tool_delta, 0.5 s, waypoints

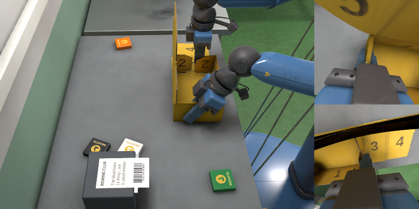R 128 657 822, 0 100 0, 1 0 100, 0. L 84 678 603, -53 85 0, 2 1 100, 13. Base. Camera 1504, -1 73 69, 100 1 0

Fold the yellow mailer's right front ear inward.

R480456500499500500501 L499499503500502501492 B500500500
